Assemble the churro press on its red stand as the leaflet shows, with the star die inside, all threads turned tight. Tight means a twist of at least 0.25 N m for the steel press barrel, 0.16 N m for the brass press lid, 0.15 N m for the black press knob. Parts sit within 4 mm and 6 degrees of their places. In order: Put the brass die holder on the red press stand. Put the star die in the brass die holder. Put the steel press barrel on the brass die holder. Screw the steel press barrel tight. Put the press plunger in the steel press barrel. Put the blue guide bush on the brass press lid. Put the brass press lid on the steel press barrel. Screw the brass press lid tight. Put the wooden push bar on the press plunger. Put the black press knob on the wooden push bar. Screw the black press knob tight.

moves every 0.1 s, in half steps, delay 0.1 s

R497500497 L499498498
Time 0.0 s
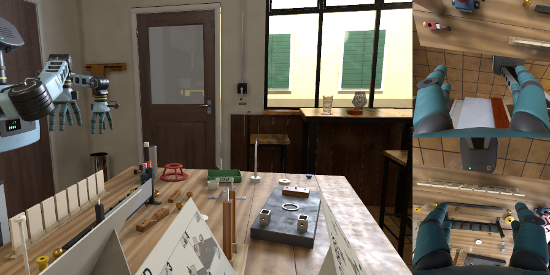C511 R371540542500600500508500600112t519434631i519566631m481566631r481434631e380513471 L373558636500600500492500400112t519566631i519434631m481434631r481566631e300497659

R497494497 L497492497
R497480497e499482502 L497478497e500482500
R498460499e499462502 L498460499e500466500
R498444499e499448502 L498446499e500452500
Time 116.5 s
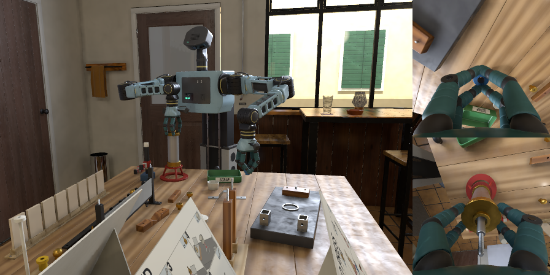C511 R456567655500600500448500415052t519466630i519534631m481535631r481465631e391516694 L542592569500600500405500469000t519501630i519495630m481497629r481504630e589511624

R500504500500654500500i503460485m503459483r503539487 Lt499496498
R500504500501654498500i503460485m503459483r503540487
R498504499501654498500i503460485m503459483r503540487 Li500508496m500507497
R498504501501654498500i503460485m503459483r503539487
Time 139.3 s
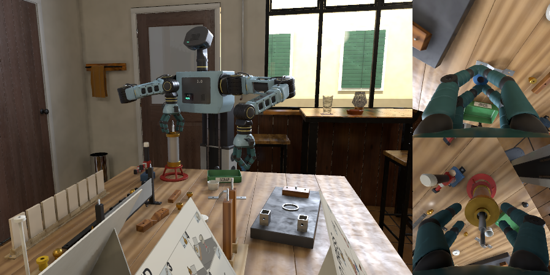C511 R454561658500600499578501562066t519459631i519541631m481541631r481459631e389517696 L536585575500600500402500481000t520498630i519492632m481498630r481505631e591510625

R421438564500522500500e442444583 L411414593500550500500
R398448556502528501500e439454603 L404412601500552500500
R376462531502532501500e447468610 L401416604502554501500
R362476503502536501500 L400420606502554501500
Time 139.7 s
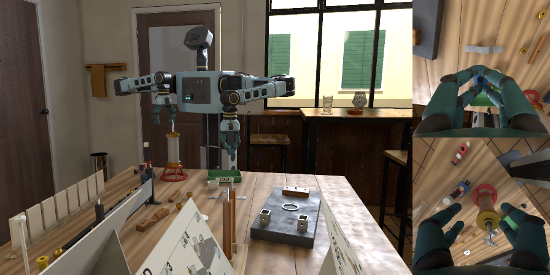C511 R439552666500600499586501551066t519459631i519541631m481541631r481459631e379509712 L521571590500600499400500509000t520498630i519492632m481498630r481505631e589509624

R355494476502536501500 L400424606502554499500
R357512456502536501500 L397428610502554499500
R371536435502536501500 L395432611502554499500e415482436
R391560418499536502500 L392438612502554501500e396474434
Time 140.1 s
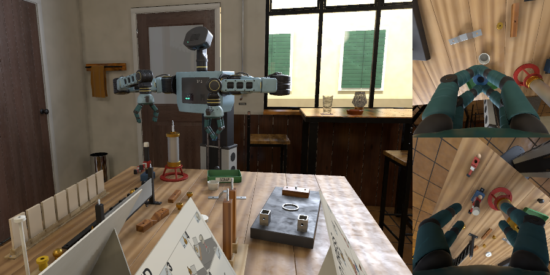C511 R417552660501600500595499532066t519459631i519541631m481541631r481459631e375510723 L504559607500600499408501539000t520498630i519492632m481498630r481505631e580507615

R416576409499536502500 L392444614502554501500
R443582410499536504500 L392448614502554501500
R465572427499534504500 L391452618502556501500
R480556446497526503500 L391454618502556501500
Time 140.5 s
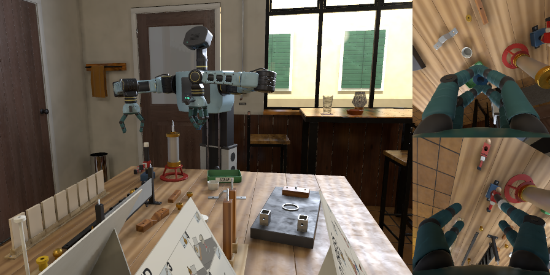C511 R405564645501600501599499513066t519459631i519541631m481541631r481459631e378514716 L486550625501600499424501565000t520498630i519492632m481498630r481505631e559502605

R491534468497518503500 L390456620502554501500e334462483
R496518486 L389458622502554501500
L393464617502552501500
L402474609503548503500
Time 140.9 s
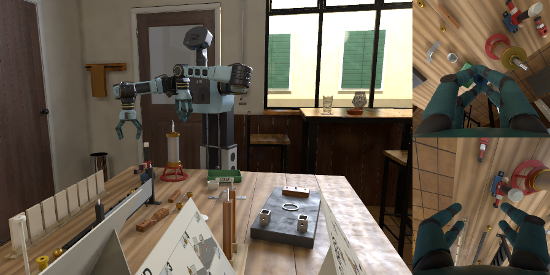C511 R404569641500600500600500505066t519459631i519541631m481541631r481459631e379516713 L468544644501600499447502585000t520498630i519492632m481498630r481505631e531496604

L422486588503540503500
L446500563501528502500
L468506539501518502500
hold
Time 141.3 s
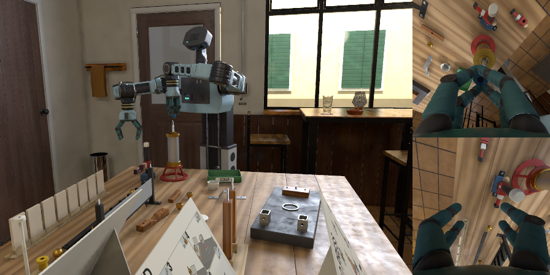C511 R404569641500600500600500505066t519459631i519541631m481541631r481459631e379516713 L457543656501600499464501593000t520498630i519492632m481498630r481505631e515495608

hold
hold
hold
hold
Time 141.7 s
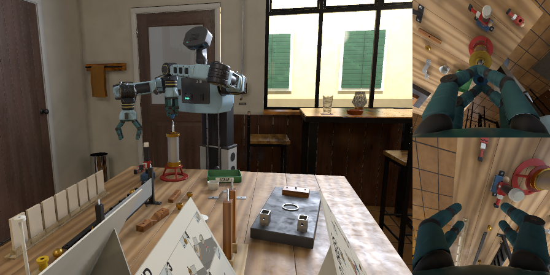C511 R404569641500600500600500505066t519459631i519541631m481541631r481459631e379516713 L456543656500600500465500594000t520498630i519492632m481498630r481505631e514495608

hold
R504498501 L504500501
R504498499
hold
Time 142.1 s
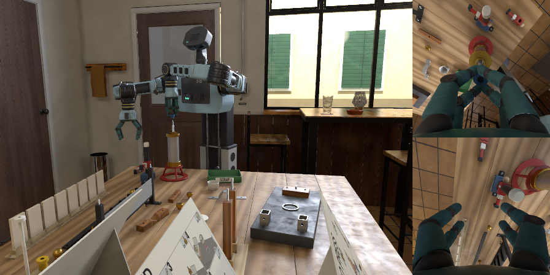C511 R404569641500600500600500505066t519459631i519541631m481541631r481459631e379516713 L456543656500600500465500594000t520498630i519492632m481498630r481505631e514495608

hold
hold
L504504499
L504510499
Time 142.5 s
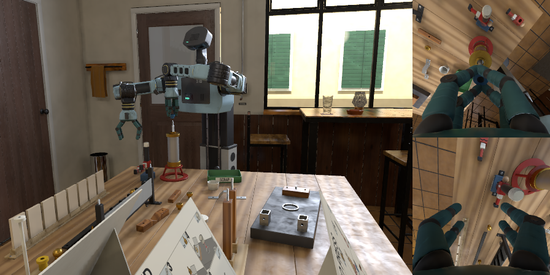C511 R404569640500600500600500505066t519459631i519541631m481541631r481459631e379516713 L456543656500600500465500594000t520498630i519492632m481498630r481505631e515495608

L506524500
L506536500
L506548500
L504556501
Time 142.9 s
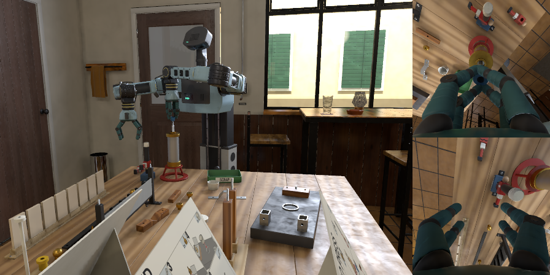C511 R404569640500600500600500505066t519459631i519541631m481541631r481459631e379516713 L456548656500600500465500594000t520498630i519492632m481498630r481505631e515498608

L502556501
L501552502
L501538502
L501528502
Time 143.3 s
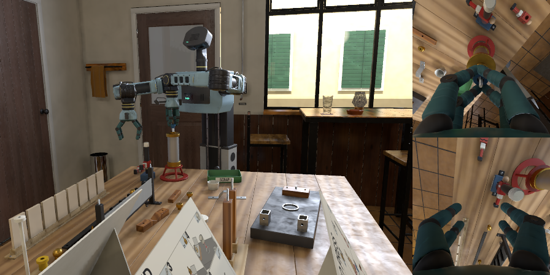C511 R404569640500600500600500505066t519459631i519541631m481541631r481459631e379516713 L456557656500600500465500594000t520498630i519492632m481498630r481505631e515502607

hold
hold
hold
L504500501
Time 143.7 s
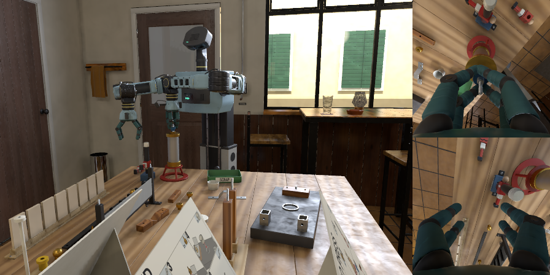C511 R404569640500600500600500505066t519459631i519541631m481541631r481459631e379516713 L456559656500600500465500594000t520498630i519492632m481498630r481505631e515503607

hold
hold
L500502500
L498506499
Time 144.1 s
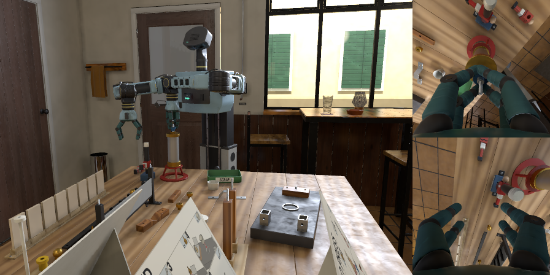C511 R404569640500600500600500505066t519459631i519541631m481541631r481459631e379516713 L456559656500600500465500594000t520498630i519492632m481498630r481505631e515503607

L496508501
L498512501
L500512500
L502498501
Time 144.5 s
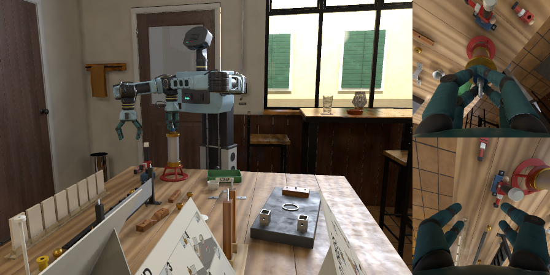C511 R404569641500600500600500505066t519459631i519541631m481541631r481459631e379516713 L456561656500600500465500594000t520498629i519491632m481498630r481505631e514504607

hold
hold
hold
hold
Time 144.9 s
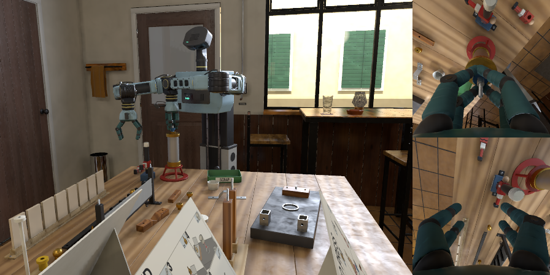C511 R404569640500600500600500505066t519459631i519541631m481541631r481459631e379516713 L456560656500600500465500594000t520498629i519491632m481497630r481505631e514504607

Lm500511494
hold
L502500501
L504502499
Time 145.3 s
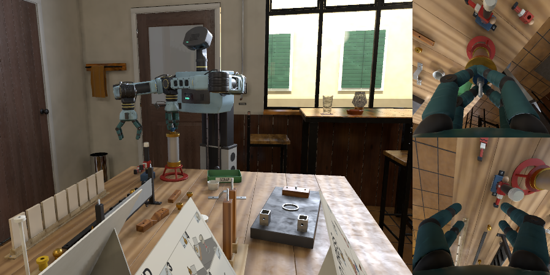C511 R404569640500600500600500505066t519459631i519541631m481541631r481459631e379516713 L456560656500600500465500594000t520498629i519491632m481497630r481505631e514503607

L504504501
hold
L501502504
L501502504
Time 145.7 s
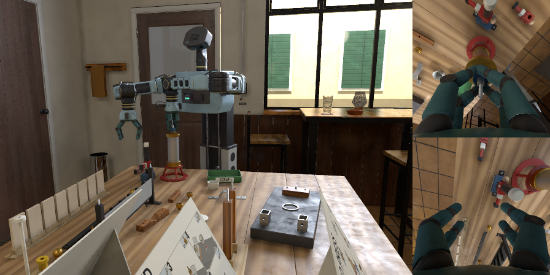C511 R404569640500600500600500505066t519459631i519541631m481541631r481459631e379516713 L456561656500600500465500594000t520498629i519491632m481498630r481505631e514504607

L499504502
hold
L498502499
hold
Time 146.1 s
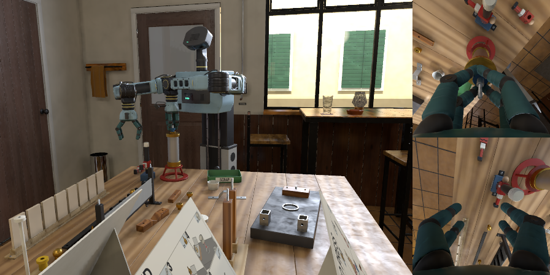C511 R404569641500600500600500505066t519459631i519541631m481541631r481459631e379516713 L456561656500600500465500594000t520498629i519491632m481498630r481505631e514504607

L499500498
hold
L503502497
hold
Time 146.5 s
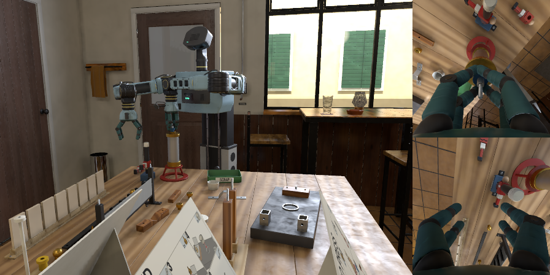C511 R404569640500600500600500505066t519459631i519541631m481541631r481459631e379516713 L455561656500600500465500594000t520498629i519490632m481498630r481505631e514504607

hold
L506502500
Lr500486493
Li500519491
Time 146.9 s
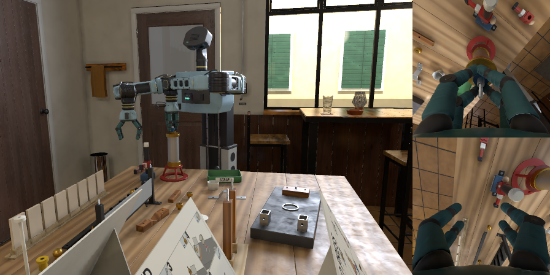C511 R404569641500600500600500505066t519459631i519541631m481541631r481459631e379516713 L456561656500600500465500594000t520499630i519489633m481498629r481506631e515504607

L504500501t499503500i500510496m500501500r500495498
L501500502t499501500
Lt499494497i500519491m500510495r500486493
Lt499491497
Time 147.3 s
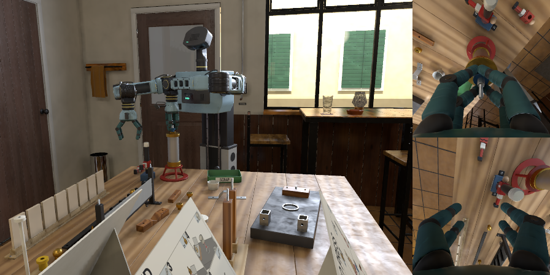C511 R404569640500600500600500505066t519459631i519541631m481541631r481459631e379516713 L456561656500600500465500594000t520501630i519490633m481498630r481505631e514504607

hold
hold
L502502501
hold
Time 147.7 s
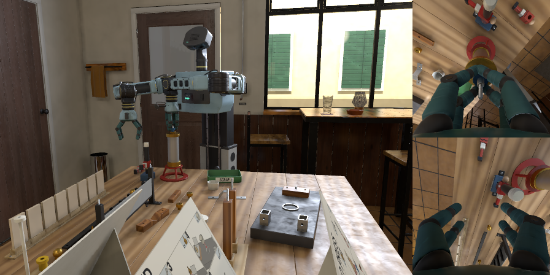C511 R404569640500600500600500505066t519459631i519541631m481541631r481459631e379516713 L456561656500600500465500594000t520498630i519492632m481498630r481505631e514504607

L502498501t499494497i500516493m500510495r500487494
Lt499501499i500509495m500503498r500494496
Lt499512501i500498498m500492501r500505499
Lt499517501i500492499m500486501r500510500
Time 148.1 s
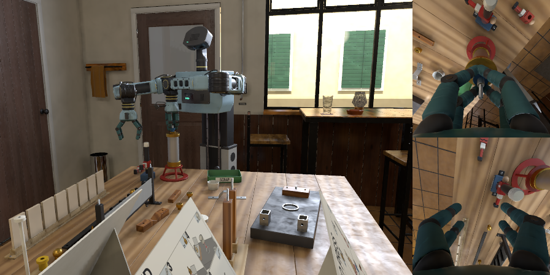C511 R404569640500600500600500505066t519459631i519541631m481541631r481459631e379516713 L456561656500600500465500594000t520501630i519493631m481498629r481505630e514504607

Lt499517501i500490500m500485502r500512501
Lt499513501i500490501m500487502r500510501
Lt499504500i500496500m500495500r500504500
Li500499500m500499500r500501500
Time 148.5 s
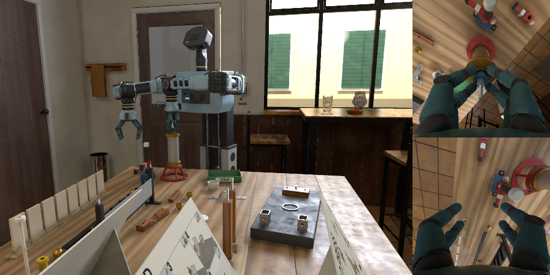C511 R404569640500600500600500505066t519459631i519541631m481541631r481459631e379516713 L456561656500600500465500594018t518517631i519483631m481483631r481516631e514504607

Lt500498500i500501500
Lm500501500
hold
L504498501
L508498502t500498500i500503500m500502500r500498500
L508496502t500495500i500505500m500505500r500495500
Li500505500
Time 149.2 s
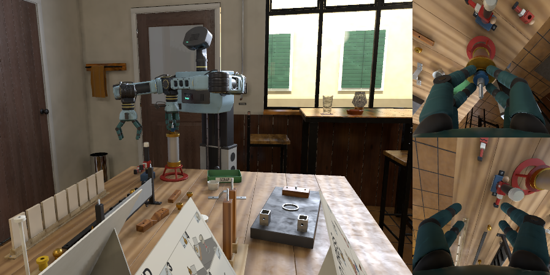C511 R404569640500600500600500505066t519459631i519541631m481541631r481459631e379516713 L456561656500600500465500594013t519515631i519486631m481485631r481515631e515504607

Lt500495500i500505500m500505500r500495500
Lt500495500i500505500m500505500r500495500
Lt500495500i500505500m500505500r500495500
Lt500495500i500506500m500505500r500495500
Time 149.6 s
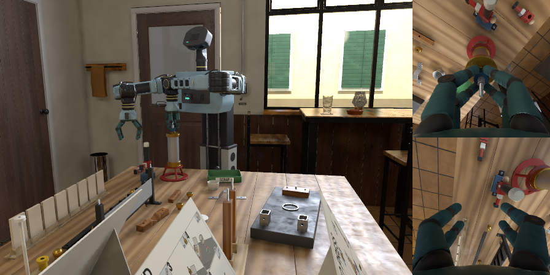C511 R404569640500600500600500505066t519459631i519541631m481541631r481459631e379516713 L456560656500600500465500594001t519509631i519491631m481491631r481509631e515504607

Lt500496500m500505500r500495500
Lt500497499i500505498m500504498r500496498
Lt500493497i500511495m500510496r500490496
Lt500490495i500516492m500515493r500485493
